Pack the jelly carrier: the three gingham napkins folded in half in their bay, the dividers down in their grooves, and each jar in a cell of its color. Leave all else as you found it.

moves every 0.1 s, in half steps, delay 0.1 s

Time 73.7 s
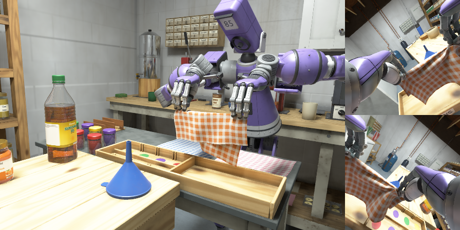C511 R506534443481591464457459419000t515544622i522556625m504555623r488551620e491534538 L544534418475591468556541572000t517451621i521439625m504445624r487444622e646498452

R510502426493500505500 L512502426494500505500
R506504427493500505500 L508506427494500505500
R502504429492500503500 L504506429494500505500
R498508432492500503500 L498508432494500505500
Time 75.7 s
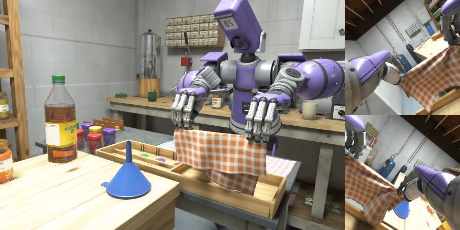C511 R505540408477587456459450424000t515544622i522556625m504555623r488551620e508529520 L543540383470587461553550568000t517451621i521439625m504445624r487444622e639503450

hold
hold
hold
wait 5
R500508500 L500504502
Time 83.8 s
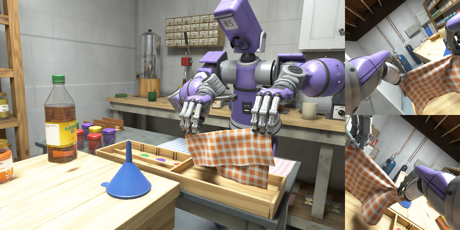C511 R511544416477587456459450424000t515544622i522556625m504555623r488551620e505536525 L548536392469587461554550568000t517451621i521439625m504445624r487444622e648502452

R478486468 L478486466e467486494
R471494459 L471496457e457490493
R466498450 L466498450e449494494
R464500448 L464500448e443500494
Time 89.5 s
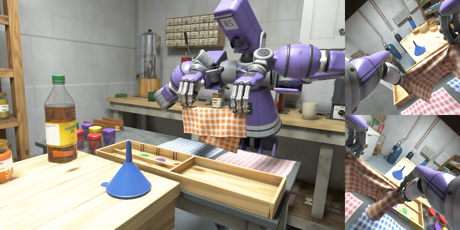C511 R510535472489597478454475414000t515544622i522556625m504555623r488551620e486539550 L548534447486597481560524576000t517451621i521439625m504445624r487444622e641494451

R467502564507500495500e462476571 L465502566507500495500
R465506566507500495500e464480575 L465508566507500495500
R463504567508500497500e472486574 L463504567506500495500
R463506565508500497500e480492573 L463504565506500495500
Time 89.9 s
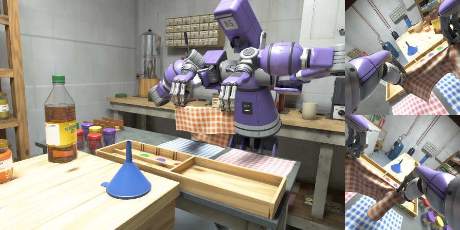C511 R503535486492598483454481413000t515544622i522556625m504555623r488551620e479535565 L541535461488598486560518577000t517451621i521439625m504445624r487444622e627492451

R465504560508500497500e484490574 L465504562506500495500
R463502563507500495500 L465504562506500495500
R463502561506500495500 L463502563506502495500
R463504561506500497500 L463504561506502495500
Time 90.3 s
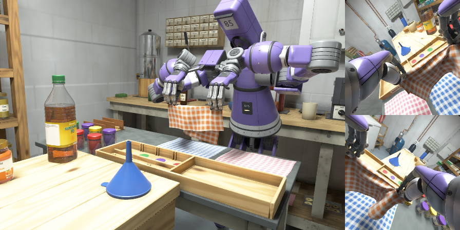C511 R496536499494599488453487413000t515544622i522556625m504555623r488551620e476533582 L534536474492599489561514578000t517451621i521439625m504445624r487444622e612490453

R463504561506500497500 L463504561506500495500
R463504561506500497500 L463504561e431492526
R461504561506502497500 L461504561504500498500e431490530
R459504561506502497500e515458593 L461502561504500498500
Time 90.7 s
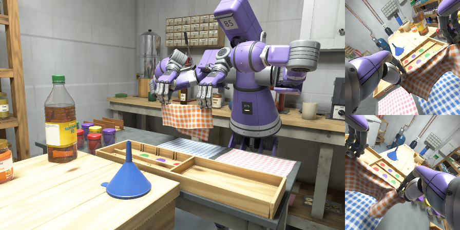C511 R488537511496600492453491412000t515544622i522556625m504555623r488551620e476527600 L526537487494600492562509578000t517451621i521439625m504445624r487444622e597489458

R460502557504500498500e521456594 L460500559504500498500
R460504555504500498500e527484573 L460504557506500497500
R460502555506500497500e527524543 L460504555504500498500
R458502557506500497500e529554525 L458502555504500498500
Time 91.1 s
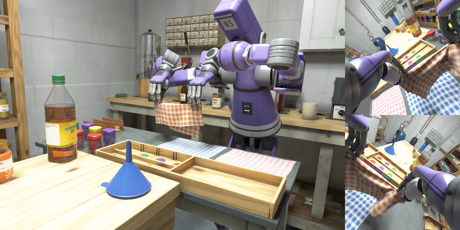C511 R480538523497600495453494412000t515544622i522556625m504555623r488551620e481524615 L518538499497600496562505579000t517451621i521439625m504445624r487444622e584488466

R456504557506500497500e528558517 L456504557504500496500e447492546
R454506560506500497500 L456504557506502497500e453478550
R456502557506500497500 L456502555504502498500e457480549
R463502547 L463502545504500498500
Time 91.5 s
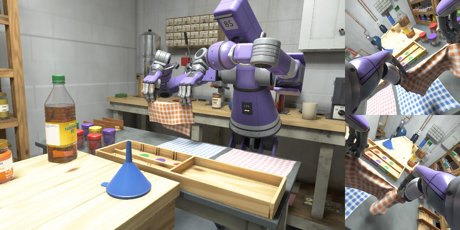C511 R471539535500600498453498412000t515544622i522556625m504555623r488551620e487535618 L509539510499600499562502578000t517451621i521439625m504445624r487444622e574486476

R471502531504502500500 L473500531
R486504516 L488502516
hold
L500500500
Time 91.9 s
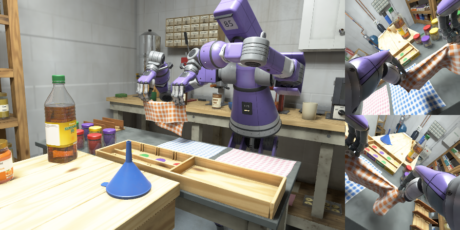C511 R466539541500600500453500412000t515544622i522556625m504555623r488551620e488537619 L504539516500600500562500579000t517451621i521439625m504445624r487444622e570486480

hold
hold
B500499500
B499494500
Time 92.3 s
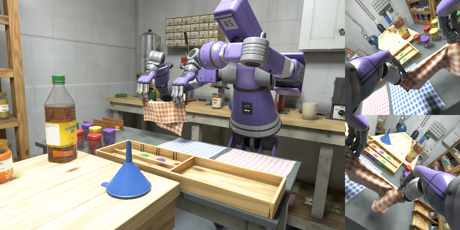C511 R466539541500600500453500412000t515544622i522556625m504555623r488551620e488537619 L504539516500600500562500579000t517451621i521439625m504445624r487444622e570486480

B498487500
B496479500
B495473500
B495468500
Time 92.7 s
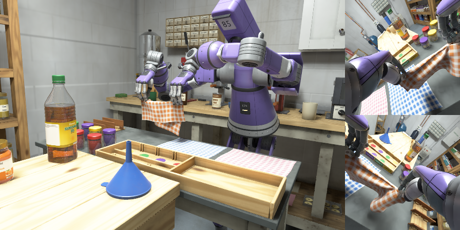C511 R462539545500600500453500412000t515544622i522556625m504555623r488551620e483537624 L500539520500600500562500579000t517451621i521439625m504445624r487444622e565486485

B495466500
B495465500
B494466500
B495470500
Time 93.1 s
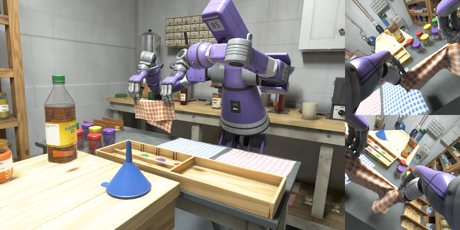C511 R451539555500600500453500412000t515544622i522556625m504555623r488551620e472537634 L489539530500600500562500579000t517451621i521439625m504445624r487444622e554486495

B496475501
B497482501
B498489500
hold
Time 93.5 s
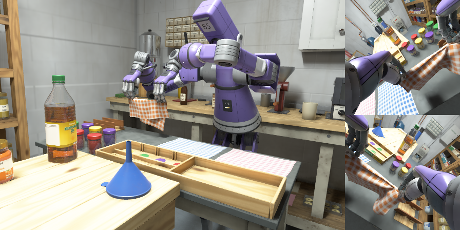C511 R444539561500600500453500412000t515544622i522556625m504555623r488551620e466537640 L482539537500600500562500579000t517451621i521439625m504445624r487444622e548486501

hold
hold
hold
hold
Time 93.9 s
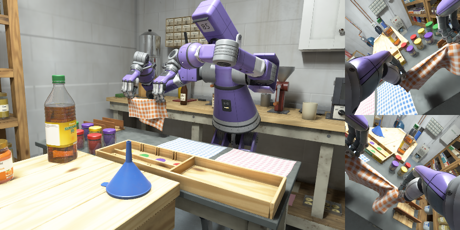C511 R444539561500600500453500412000t515544622i522556625m504555623r488551620e466537640 L482539537500600500562500579000t517451621i521439625m504445624r487444622e548486501

hold
hold
hold
hold
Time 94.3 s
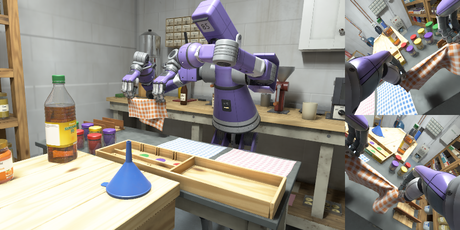C511 R444539562500600500453500412000t515544622i522556625m504555623r488551620e466537640 L482539537500600500562500579000t517451621i521439625m504445624r487444622e548486501

hold
hold
hold
R507500507 L507500505
R514502515 L514502513
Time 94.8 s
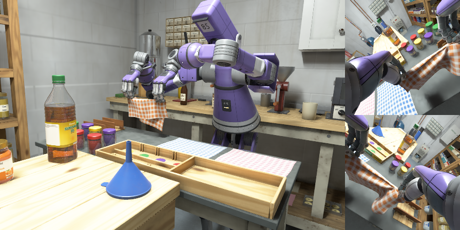C511 R444539562500600500453500412000t515544622i522556625m504555623r488551620e466538640 L482539537500600500562500579000t517451621i521439625m504445624r487444622e548486501

R521504522 L519506522
R523506526 L521510528
R521508528e522518516 L521512528
R519512524e523508524 L521512526
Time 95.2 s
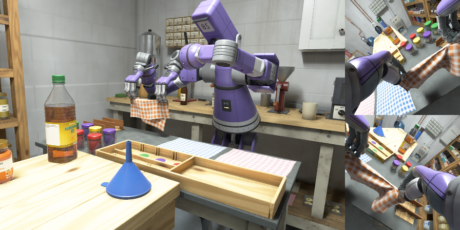C511 R448540566500600500453500412000t515544622i522556625m504555623r488551620e470542642 L486540541500600500562500579000t517451621i521439625m504445624r487444622e547487502

R517518522e527514521 L521516524
R514524520e530526513 L517520524
R512530517 L515522522
R510532513 L512524517
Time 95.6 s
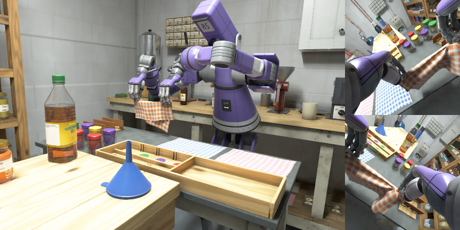C511 R452544571500600500453500412000t515544622i522556625m504555623r488551620e476547645 L489544547500600500562500579000t517451621i521439625m504445624r487444622e545488503

R503528506 L505522507
R498522496 L498518496
R490516483 L488514483
R483514476 L483512474
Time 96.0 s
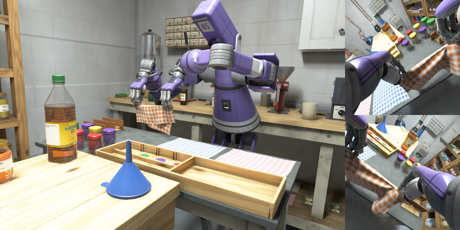C511 R452549571500600500453500412000t515544622i522556625m504555623r488551620e479550645 L490548548500600500562500579000t517451621i521439625m504445624r487444622e545490503

R478510470 L478512466
R478510468 L476512463
R480510468 L478512464
R480510470 L478512468
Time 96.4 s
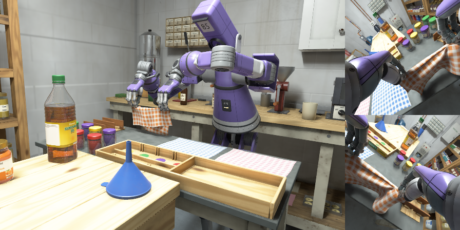C511 R448552565501600501453501412000t515544622i522556625m504555623r488551620e475546644 L485550541500600500562500579000t517451621i521439625m504445624r487444622e546492500

R481508474 L480514470e506530485
R483508476 L481514472e506534485
R485510476 L483516472e507534487
R485508476 L481516472e509534487
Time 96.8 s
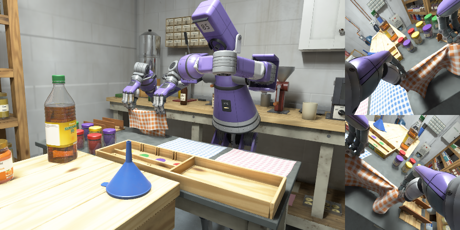C511 R444553560500600500453501412000t515544622i522556625m504555623r488551620e471544642 L481553534500600500562500579000t517451621i521439625m504445624r487444622e548498498

R485510478 L483518474e505530491
R483510478 L483518474
R483508478 L483518474
R485506478 L483518474e505524493
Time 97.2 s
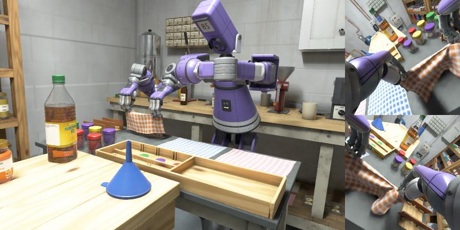C511 R441555555500600500453501412000t515544622i522556625m504555623r488551620e468541639 L478557529500600500562500579000t517451621i521439625m504445624r487444622e548503497

R487506477 L483520474e504536496
R486508480 L483520476
R488506483 L486516481
R493504489 L490510487
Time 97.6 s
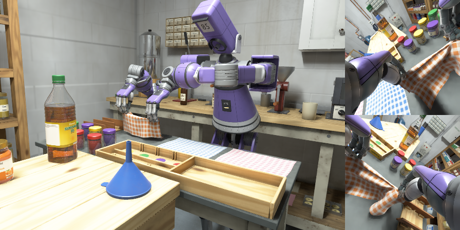C511 R438557550500600500453501412000t515544622i522556625m504555623r488551620e466539637 L474561524500600500562500579000t517451621i521439625m504445624r487444622e549508496

hold
R500500498 L500502496
hold
hold
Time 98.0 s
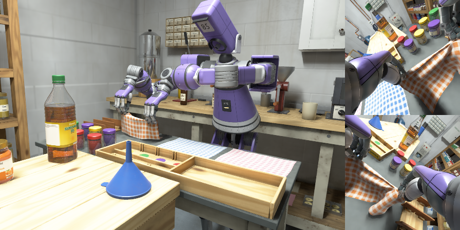C511 R438557549500600500453500412000t515544622i522556625m504555623r488551620e465539637 L473562522500600500562500578000t517451621i521439625m504445624r487444622e549509496

hold
hold
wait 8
R493502491 L495500494
R488502483 L490500487
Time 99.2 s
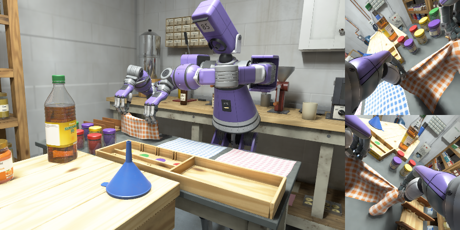C511 R438557549500600500453500412000t515544622i522556625m504555623r488551620e465539636 L473562522500600500562500579000t517451621i521439625m504445624r487444622e549509496

R481504476 L488502481
R481508472 L485502478
R481512474 L488502479
R485514478 L490502483
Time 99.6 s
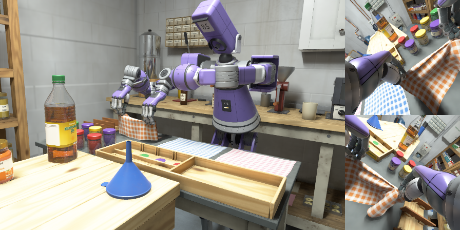C511 R434558544500600500453501412000t515544622i522556625m504555623r488551620e462537632 L471562518500600500562500579000t517451621i521439625m504445624r487444622e549509496

R490516485 L493504489
R493518491498500502500 L495506493
R498520496493500505500 L500514498494500505500
R502524502489500505500 L502520504491500509500e502520500
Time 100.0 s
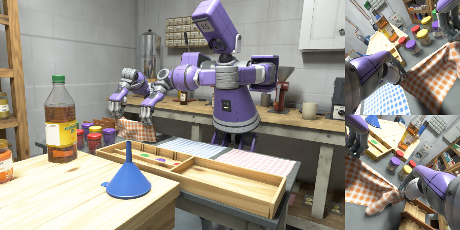C511 R432562541500600500453499412000t515544622i522556625m504555623r488551620e463539631 L469563516500600500562500579000t517451621i521439625m504445624r487444622e549510496

R507524509487500508500 L507522509489500509500e502528502
R508520513489500507500 L510518513489500509500e502528502
R510514517491500505500 L512512517491500507500e502526502
R515510522492500503500 L514510520493500505500e502526504
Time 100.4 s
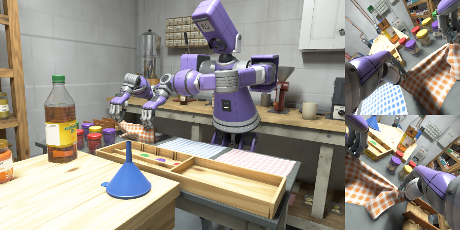C511 R433566543495599491453490412000t515544622i522556625m504555623r488551620e468544637 L471567518493599492562511578000t517451621i521439625m504445624r487444622e550515496

R517508526494500503500 L517508524494500505500e501530506
R519508528494500505500 L517508528494500505500e503538508
R519512526494500503500 L517510528494500503500e501536510
R515510522494500503500 L515508524496500502500e501528510
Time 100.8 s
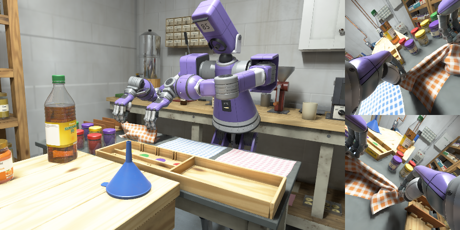C511 R436568548492599486453484413000t515544622i522556625m504555623r488551620e476548643 L474568523490599488561516577000t517451621i521439625m504445624r487444622e550522497

R512514521 L515514522496500502500e503528508
R512516521498500502500 L514516520e503528508
R512518519 L512518519498500502500e501528510
R512518519498500500500 L512520519e503528510
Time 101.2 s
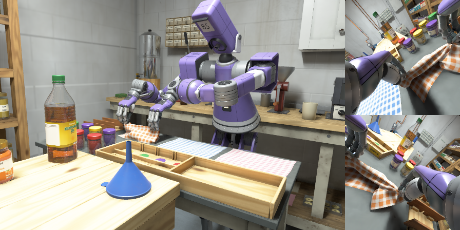C511 R439571552491598483454481413000t515544622i522556625m504555623r488551620e482552647 L477571527488598485561519577000t517451621i521439625m504445624r487444622e551528499

R512522517498500500500 L512522519498500500500e503530512
R512520517 L512522517498500500500e503530512
R510518513 L508518513498500502500e505528511
R507514509500500500500 L505514507e505524509
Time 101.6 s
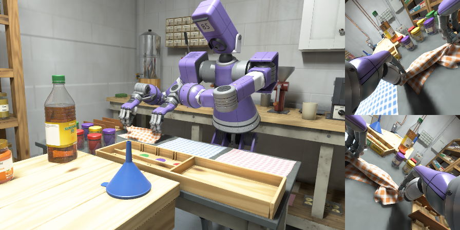C511 R441575556491598482454480414000t515544622i522556625m504555623r488551620e488554650 L479575531487598485561520577000t517451621i521439625m504445624r487444622e551534502

L502506504498500500500e503514506
hold
hold
hold
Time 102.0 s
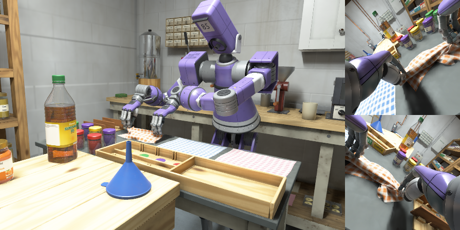C511 R442576556490598482454480414000t515544622i522556625m504555623r488551620e489554650 L479576532487598483561521577000t517451621i521439625m504445624r487444622e552536502

R500508502504500498500 L502506502506500497500
R500514502509500495500 L502512502509500493500
R502518502513500492500 L502516502511500491500
R502516502513500494500 L500514502511500491500
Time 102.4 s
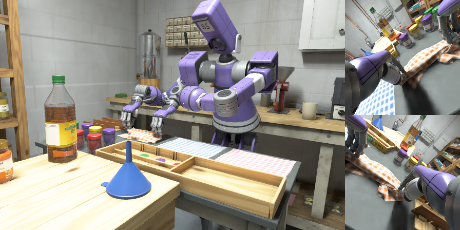C511 R442578557494599488453486413000t515544622i522556625m504555623r488551620e486553649 L480578532491599489561515577000t517451621i521439625m504445624r487444622e552537502

L500508502
R500502502 L502502502504500498500
R500500502
L500500500
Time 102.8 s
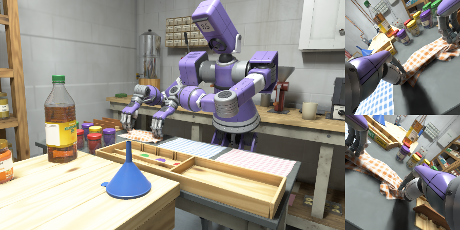C511 R443579557495599491453489412000t515544622i522556625m504555623r488551620e485552649 L480579533493599492562510578000t517451621i521439625m504445624r487444622e553537502

hold
Rt502509496i499492497m500499500r500502500 Lt500494498i499507498m500502499r500499500
Rt501497500i499501499m500506501r499509501 Lt499507501i500500499m500495500r500493500
Rt500483503i499512501m500513502r500513501 Lt498521503i500492500m500486500r501490500
Rt500478503i499515501m500515502r500516501 Lt498526504i500490501m500484501r501486500
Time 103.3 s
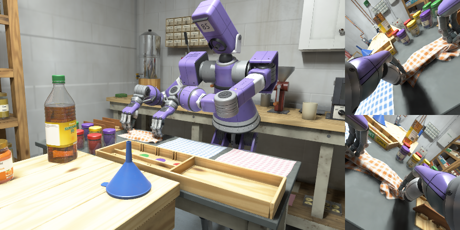C511 R443580557494599491453489412004t516541622i521558624m504561624r487559621e485552649 L480580533493599492562510578003t516457622i521438624m504440624r487439622e553537503

Rt500480502i500514501m500511501r500513500 Lt499522503i500490501r500489500
R500500500500500498500t500490500 Lt500511501
Rt500497500r500504500
hold
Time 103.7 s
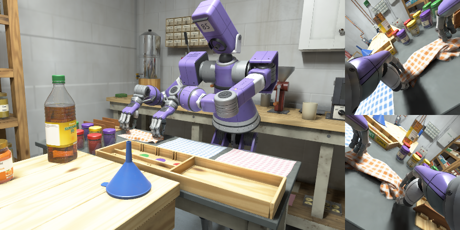C511 R443580557495599491453490412035t515522624i521572625m504572625r488572621e485552649 L480580533493599492562510578034t515478624i521428625m504428625r487428622e553537503

hold
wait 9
R500490500502500500500 L500490500
R500480500 L500480500502500498500
R500472498504500498500 L500472500504500498500
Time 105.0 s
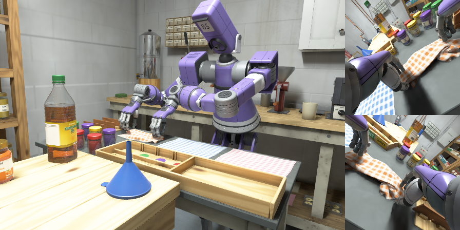C511 R443578557495600491453490412035t515522624i521572625m504572625r488572621e484551649 L480578533494600492562510578035t515478624i521428625m504428625r487428622e552537502

R500470498506500497500 L500470498506500495500e495482494
R498472498506500497500 L500472496506500495500e493476493
R498478496506502497500 L498478496506498495500e493474493
R493484493506502497500 L499484488e497476488
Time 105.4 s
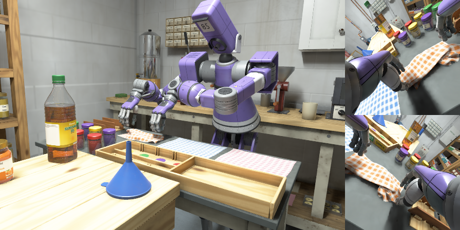C511 R442572557497600495452495412035t515522624i521572625m504572625r488572621e479548647 L480572532497600496562505579035t515478624i521428625m504428625r487428622e551533501

R486486485506502497500 L497488478504498498500e502474484
R480492480504504496500 L496492468504496496500e506470479
R475492477504504498500 L496492462506496495500e507466477
R477496478504502498500 L496496466e510476479
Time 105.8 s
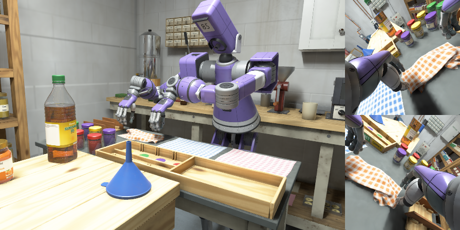C511 R439570553500600499450499413035t515522624i521572625m504572625r488572621e472543643 L480570527499600499560501580035t515478624i521428625m504428625r487428622e552527497

R484498484 L497498474502498500500
R491500491500502500500 L498500486
hold
hold
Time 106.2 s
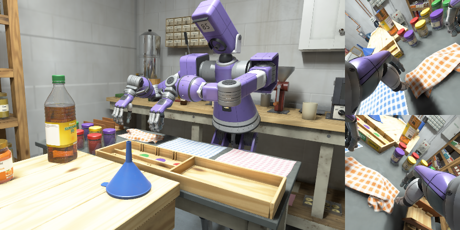C511 R436570551500600500449500414035t515522624i521572625m504572625r488572621e469542641 L479570523500600500559500581035t515478624i521428625m504428625r487428622e553525495

hold
R502508496504500498500 L494506501504500498500
R501514492509500495500 L488514499507500493500
R501522488513500492500 L482524498513500490500
R498526486515500490500 L481528496515500488500
